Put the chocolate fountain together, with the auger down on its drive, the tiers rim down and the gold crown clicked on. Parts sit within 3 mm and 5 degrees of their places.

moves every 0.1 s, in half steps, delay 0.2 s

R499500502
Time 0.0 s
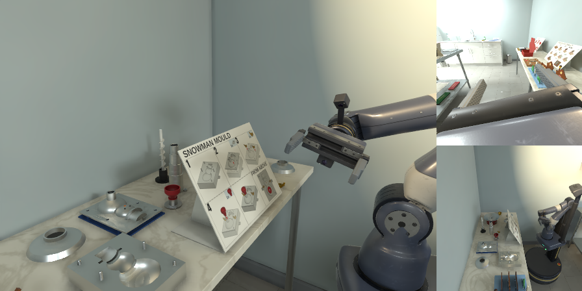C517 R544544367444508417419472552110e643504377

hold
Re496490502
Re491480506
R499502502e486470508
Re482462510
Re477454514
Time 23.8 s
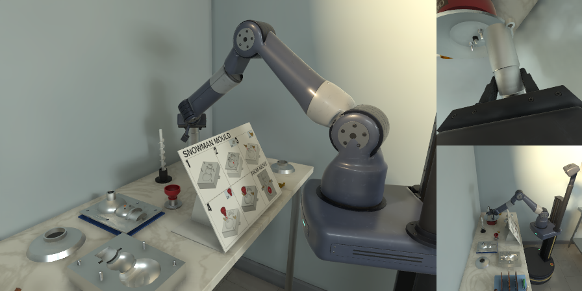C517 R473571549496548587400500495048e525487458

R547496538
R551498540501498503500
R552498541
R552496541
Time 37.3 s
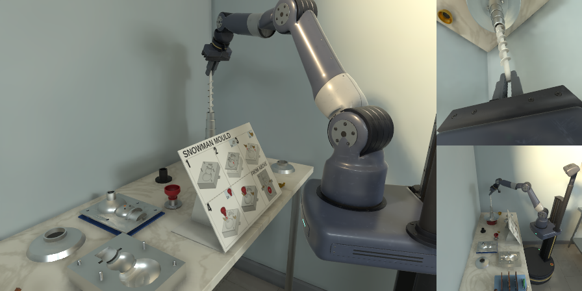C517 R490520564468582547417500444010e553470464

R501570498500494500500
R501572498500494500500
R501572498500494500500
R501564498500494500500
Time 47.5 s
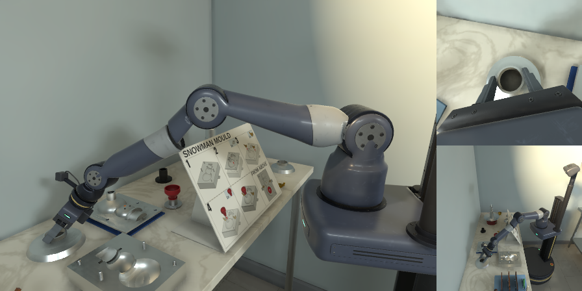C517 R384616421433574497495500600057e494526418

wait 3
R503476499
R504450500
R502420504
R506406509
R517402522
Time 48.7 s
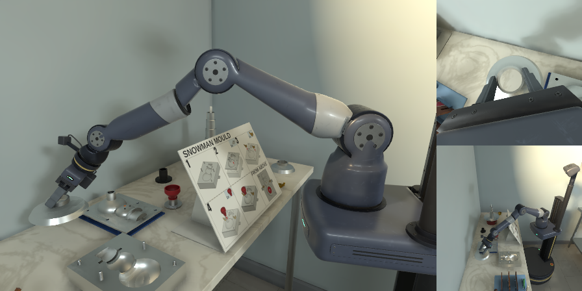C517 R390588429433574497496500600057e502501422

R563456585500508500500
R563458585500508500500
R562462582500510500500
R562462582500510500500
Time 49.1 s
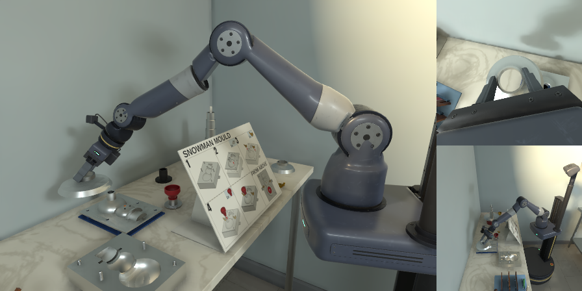C517 R403579446433574502503500600057e511488430

R561460584500510500500
R563458585500510500500
R565458586500510500500
R564460583501510498500
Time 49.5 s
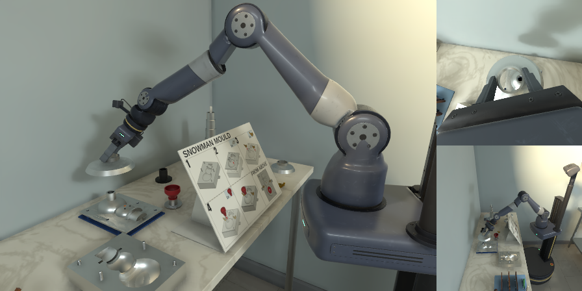C517 R417571464433574507510500599057e521478437

R562460582501510498500
R562460582500510500500
R566458584500512500500
R564458583500512500500
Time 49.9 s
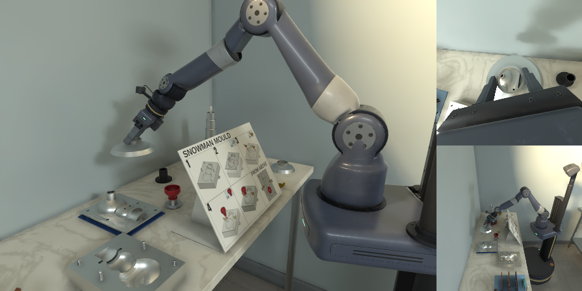C517 R428563480434575511517500599057e528473441

R562460582500512500500
R565460586502512501500
R564460583502512501500
R564458583500512500500
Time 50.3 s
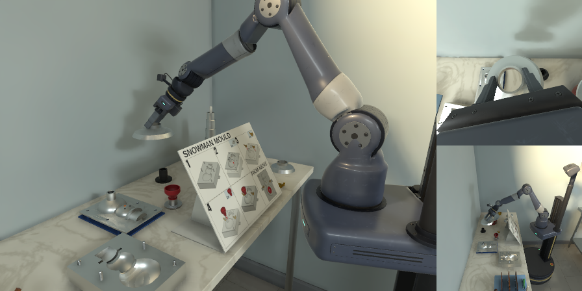C517 R444554501435574517526500597057e540467447

R562458582500512500500
R564460583500512500500
R563460585500514500500
R562462582500514500500
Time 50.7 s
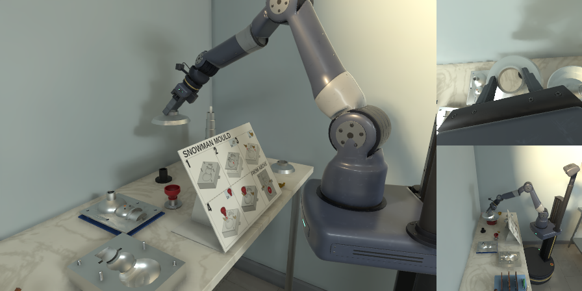C517 R457546519437574523535500594057e548465451

R563468581502512501500
R562476580503512499500
R558484578501512498500
R558490578500512500500
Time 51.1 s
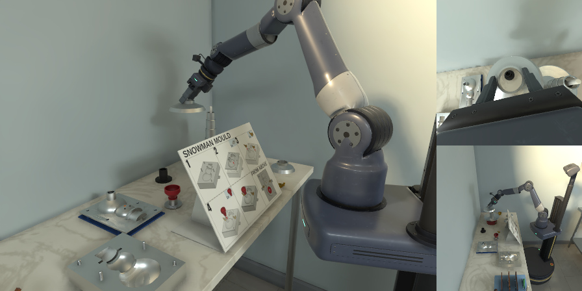C517 R471539537440574529543500590057e553465456

R559496576500512500500
R555500571502512501500
R553504567500512500500
R546504556500510500500
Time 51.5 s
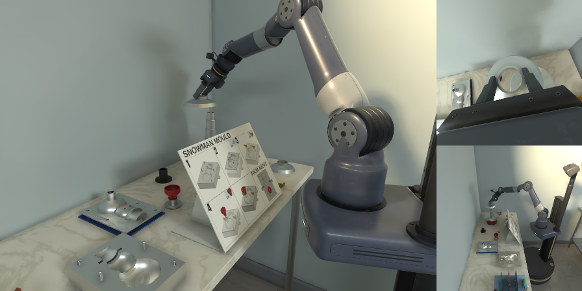C517 R483538553443574534551500586057e556469463

R535502542500508500500
R518500520
hold
hold
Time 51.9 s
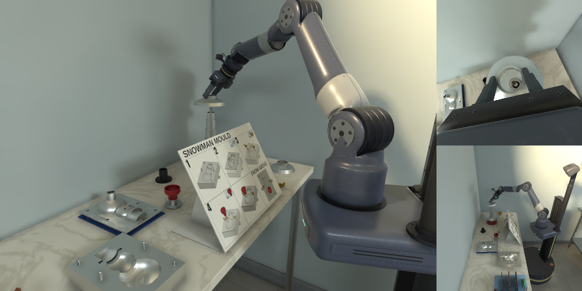C517 R490539563445575537556500583057e558472468

hold
R501496498
hold
R502508497502502501500
R502530492
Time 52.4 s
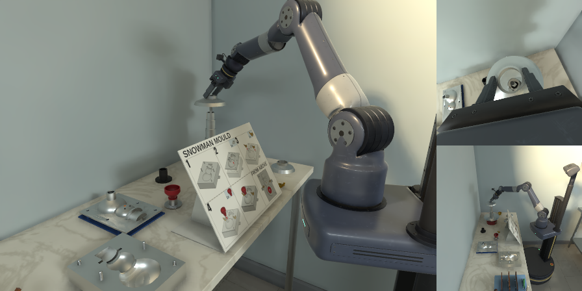C517 R490539563445575537556500583057e558472468

R502548492502500504500
R500564496
R501570498500500500500
R501574498
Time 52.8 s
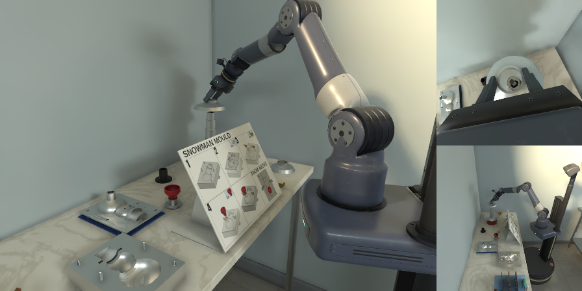C517 R491547562444573538556500583057e557473469

R501572498
R502572497
R501558498
R501544498
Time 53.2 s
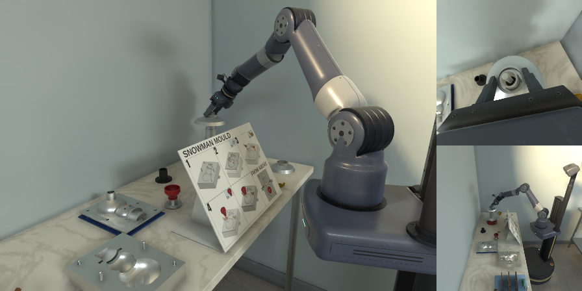C517 R490564562444574538556500583057e555479474

R502536497
R502536497
R501536498
R500536500
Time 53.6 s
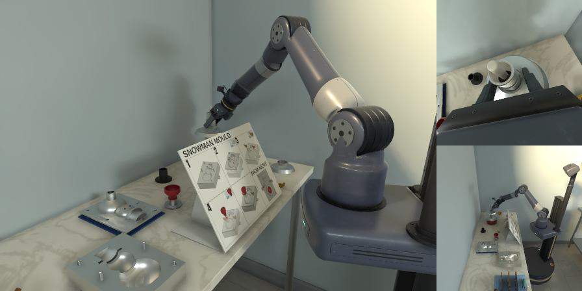C517 R490573562444574538556500583057e554482477

R501532498
R501526498
R501516498
hold
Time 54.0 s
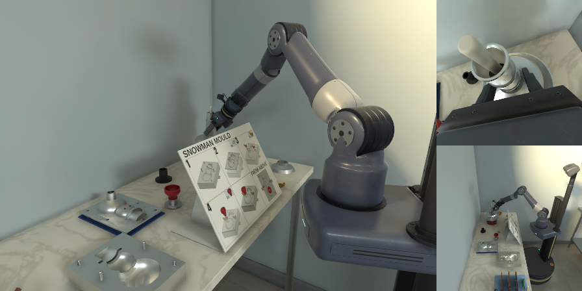C517 R490582562444574538556500583057e552486480

hold
R501500498500500500521
R501498498
hold
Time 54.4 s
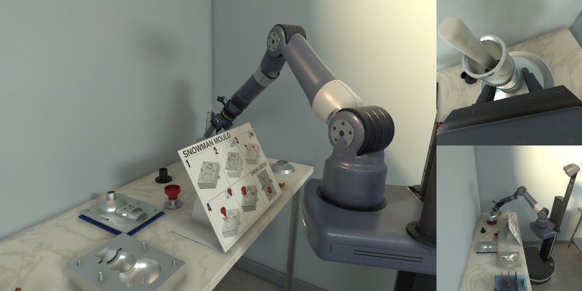C517 R490583562444573539557500583057e552487480

hold
hold
hold
hold
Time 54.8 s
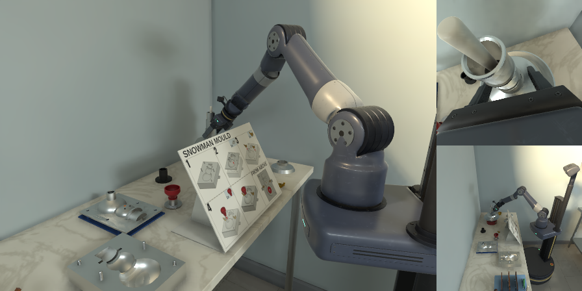C517 R490583562444573538557500582078e552487480

R516480489500500500504
R530462478
R541446471
R544444470
R538452476
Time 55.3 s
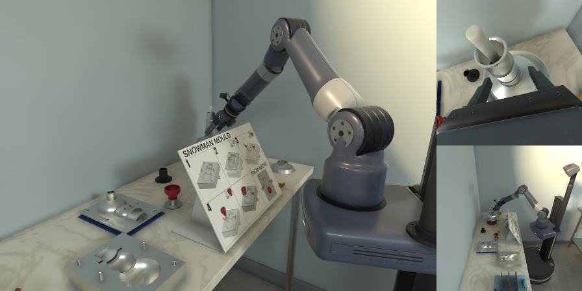C517 R496576558444573539557500582082e556480476

R531472484498500499500
R537492492497502498500
R555506498498506496500
R576516502498510496500
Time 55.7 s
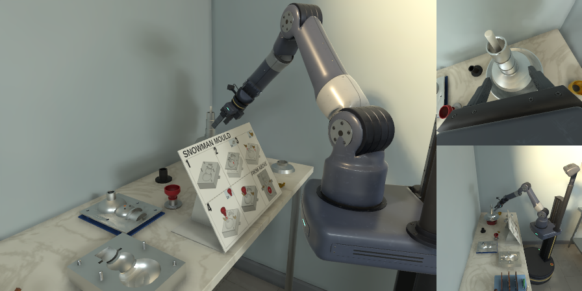C517 R504570555445574538557500582082e561473471

R597522503498510496500
R606522503496510495500
R608522503496512495500
R608524503497514493500
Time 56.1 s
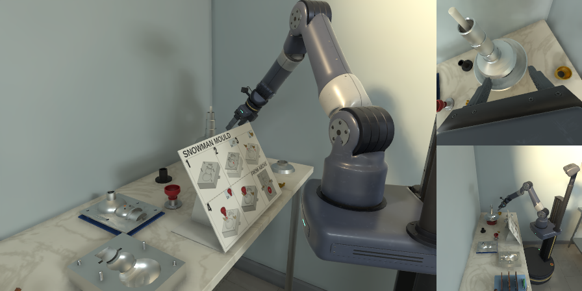C517 R523574556450576540563500578082e568472472

R608526503495514492500
R609526501494512494500
R611526502494512494500
R608524503494514494500
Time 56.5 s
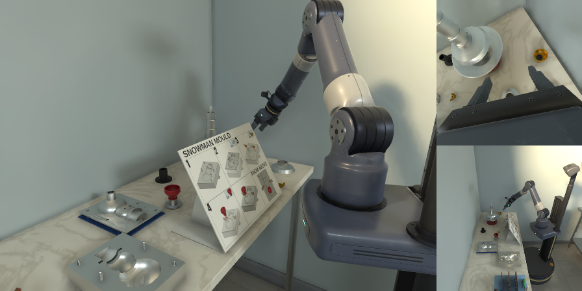C517 R547579556457580542570500571082e578471473

R607528504494516494500
R597536505496514495500
R584550509496512495500
R555568513496506495500
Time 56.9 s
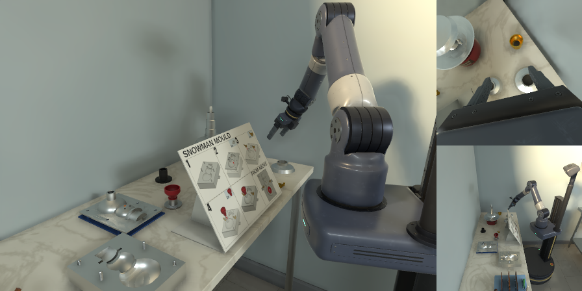C517 R569586557464583543577500564082e587474476

R528578515498502496500
R508570514499500497500
R497548510
R493526503
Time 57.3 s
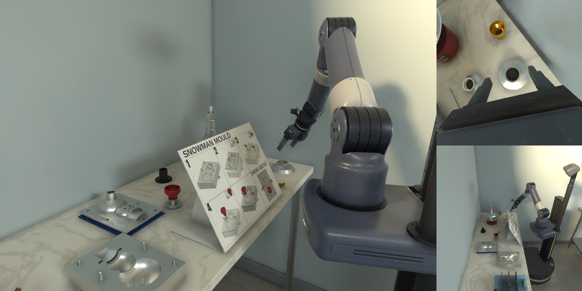C517 R577601560467585542579500562082e591484485

R497506501500500500500
hold
hold
hold
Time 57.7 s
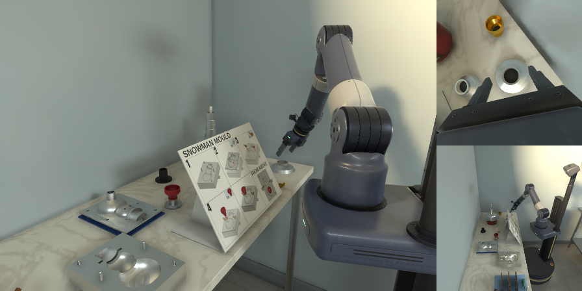C517 R576605561467585542579500562082e591486487

hold
hold
R497498498
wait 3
R498514499500500500490
R495532501
R492544505
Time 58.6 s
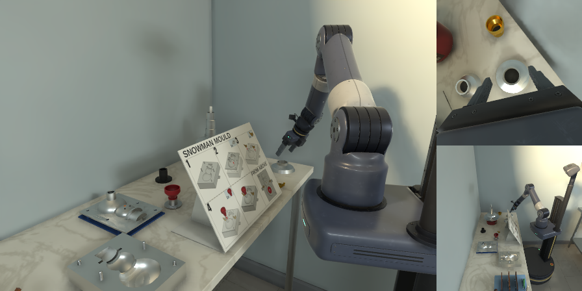C517 R576605561467585542579500562080e591487487

R492544505
R494538506
R494530506
R496518502
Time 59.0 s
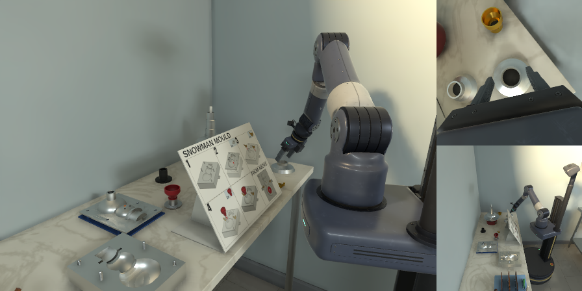C517 R575614562467585541578500562072e590494492

hold
hold
hold
R499498497500500500460
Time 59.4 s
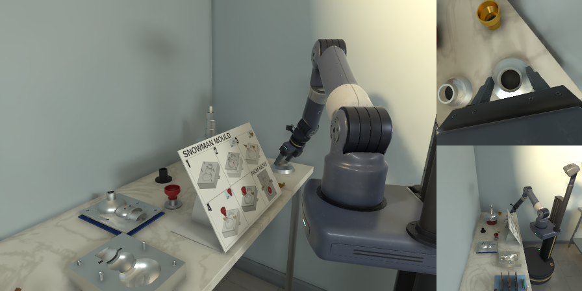C517 R574617563467585541579500562072e590496493

R499498497500500500460
R500498500500500500460
R500498500
hold
R499500497500500500460
R499498497500500500460
R499500497500500500460
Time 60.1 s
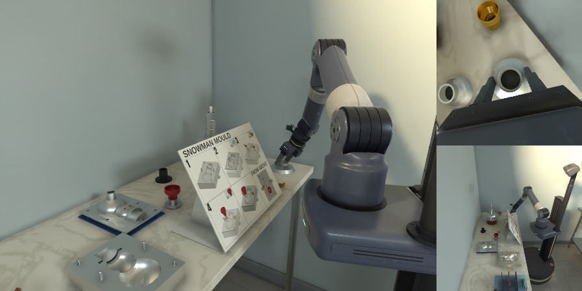C517 R574617563467585541579500562056e590496493

R498500499500500500490
R498500499500500500490
R499500497500500500490
R501500498
hold
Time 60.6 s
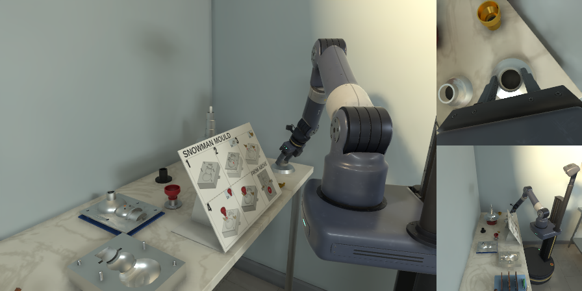C517 R574617563467585542579500562051e590496493

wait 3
R498476499
R498450499
R498424499
R495410497500502500500
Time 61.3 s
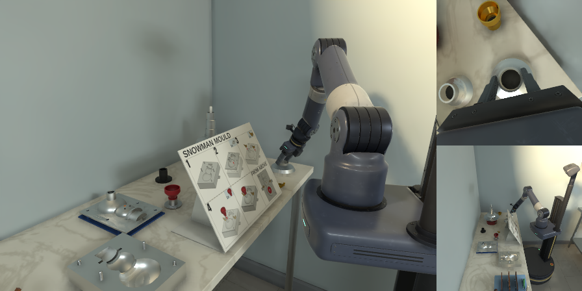C517 R574615563467585542579500562051e590495492

R483404497
R471404498
R454410498500498500500
R438412498500496500500
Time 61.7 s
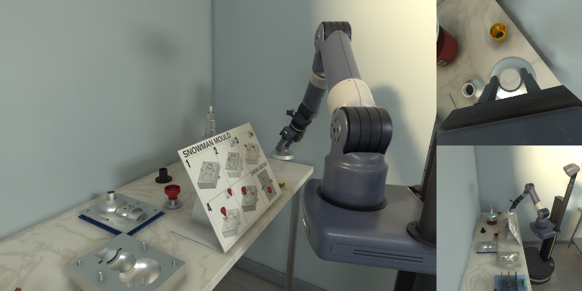C517 R572595563468585542579500561051e587480482

R427418498500494500500
R422420497500494500500
R419422498500494500500
R421422499500494500500
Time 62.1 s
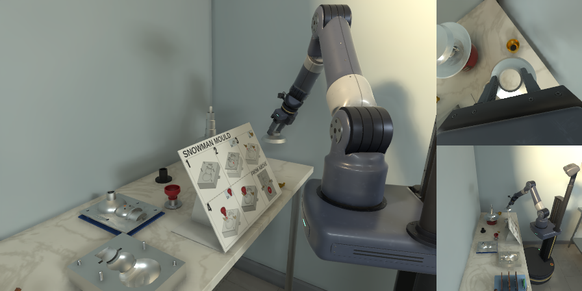C517 R559577563467585541577500563051e580471473

R422422497500494500500
R422424497499494502500
R422422497
R422424497502496501500
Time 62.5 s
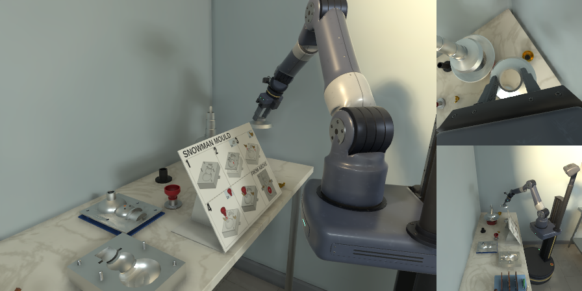C517 R541560563465585540575500567051e574467467

R420428496502494501500
R419438498500494500500
R417450499500494500500
R412462498500492500500
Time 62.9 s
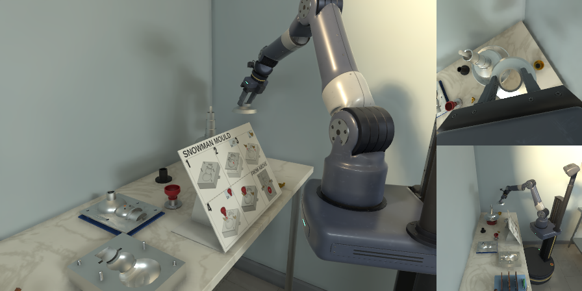C517 R524545562463585538572500569051e568466464

R413478496500492500500
R410488497499492502500
R415498497501492503500
R427504498502492501500
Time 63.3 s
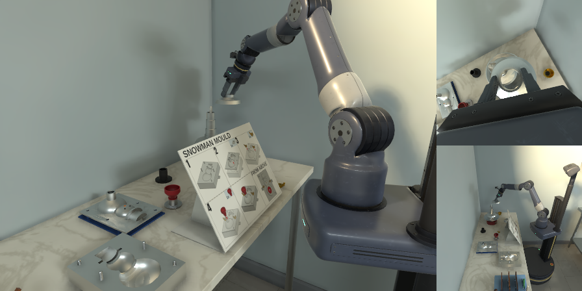C517 R505538562462585536568500573051e560470466

R448514497500494500500
R473524498500496500500
R492516498
R499502497
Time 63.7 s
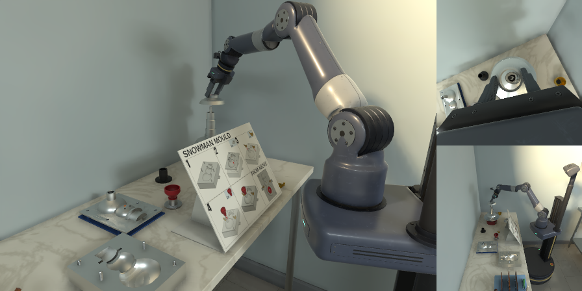C517 R491541562460585534565500576051e554475469

hold
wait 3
R504498498
R505498499
hold
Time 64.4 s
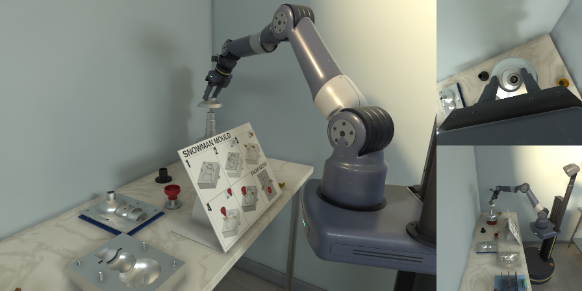C517 R490542562460585534564500577051e554475469

hold
hold
R499516497501500503500
R499538497
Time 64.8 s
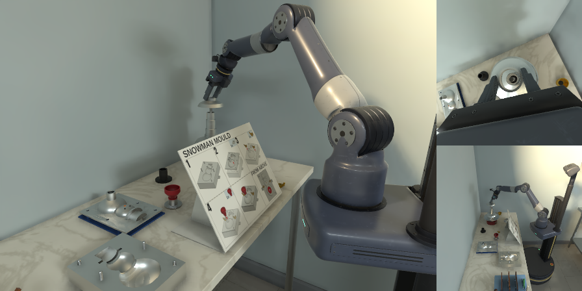C517 R491542562460585534564500577051e554475470

R501554498
R501560498
R501560498
R501554498
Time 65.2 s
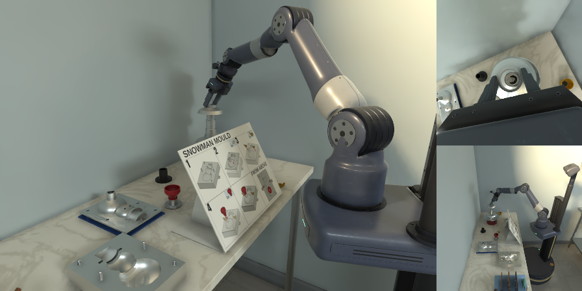C517 R491551562459585534564501577051e553476471

R501542498
R501530498
R502530497
R502534497
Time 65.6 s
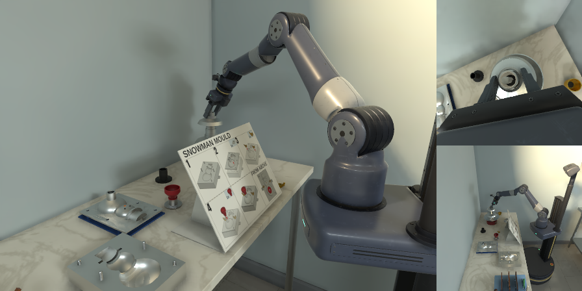C517 R490563562459584534564500577051e552480474

R503532499
R503528499
R503524499
R501520498
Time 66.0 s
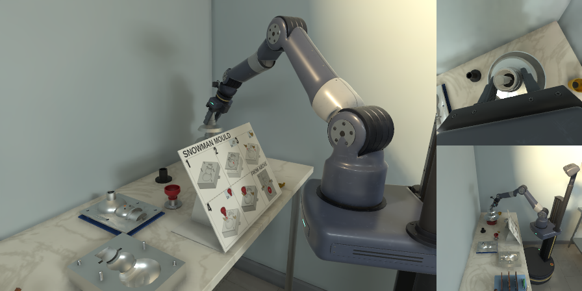C517 R491570562459585534564501577051e551482476

R501510498
hold
hold
R503502499500500500521
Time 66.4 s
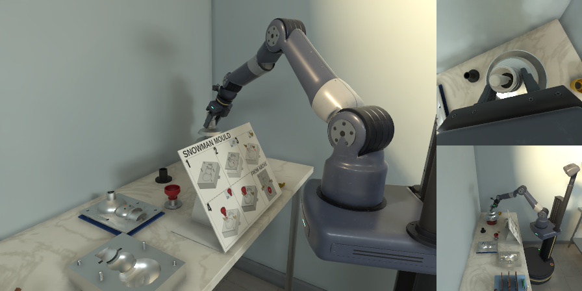C517 R491572562459584534564500577051e550483476

R503500499
R501498498
hold
hold
R501498498
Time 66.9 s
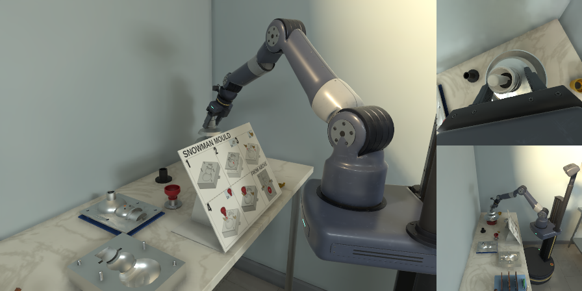C517 R491573562459584534564500577070e550483476

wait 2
R511480490500500500504
R522460483
R534442474
R545440469498498499500
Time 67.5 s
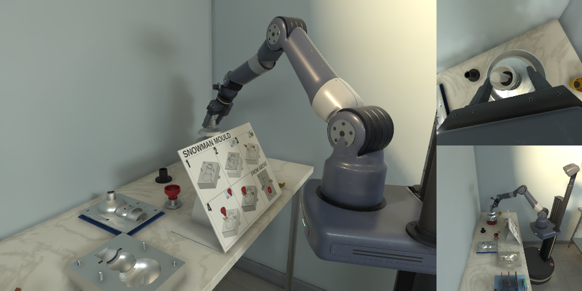C517 R493568561459584535564500577076e552480474

R563454466498494499500
R579474466498490499500
R592494464499488497500
R593508466498486496500
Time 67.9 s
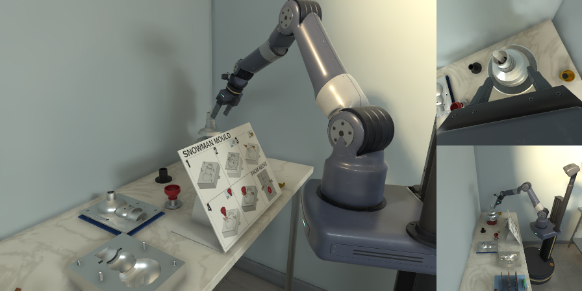C517 R506559554458585532561500579076e561470467

R593524466498484496500
R588536467498482496500
R584552469498480496500
R578562472498480496500
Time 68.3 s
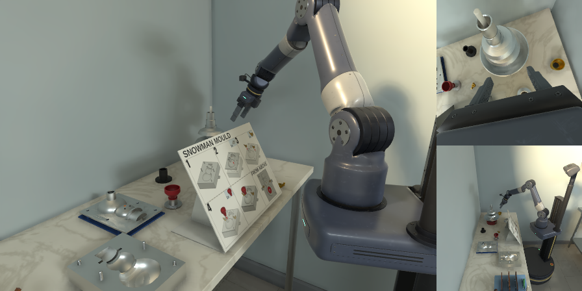C517 R526564546456586526551500586076e570465464

R572570474498480496500
R565574474499480495500
R554582477499480495500
R543592479499480495500
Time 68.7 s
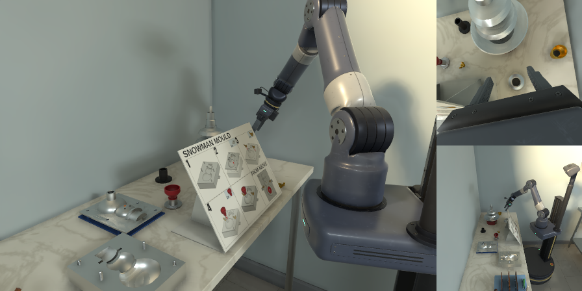C517 R541578541455588518538500593076e576468469

R521594489499482497500
R503588495499482497500
R492570498501486498500
R489548498
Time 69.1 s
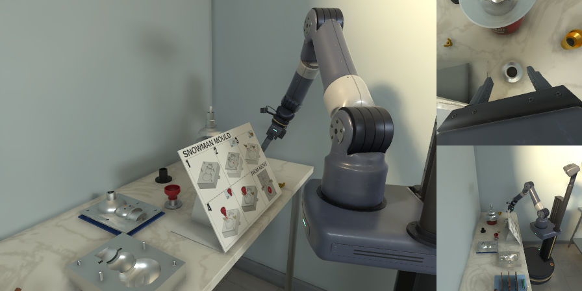C517 R547596538455589512526500597076e578476478

R493524500501498498500
hold
R499498497500500500500
hold
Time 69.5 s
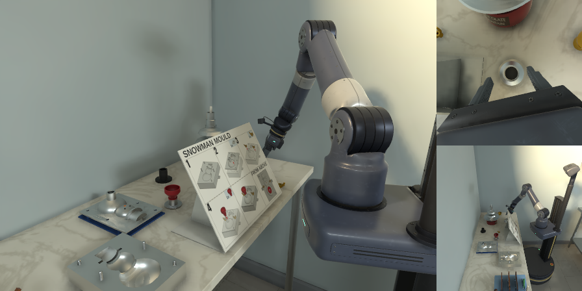C517 R545605538456589510521500598076e576483484

R501502498500500500490
R497516501
R493532500
R490542501
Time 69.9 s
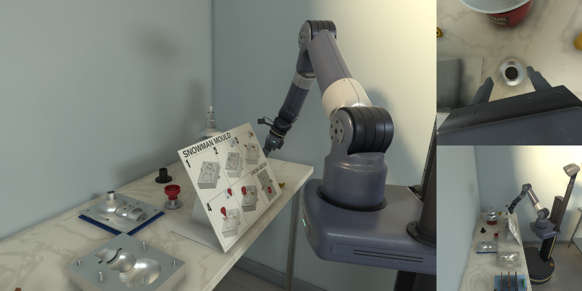C517 R545606538456589510521500598067e576484485

R492544502
R493540500
R494532499
R496516500
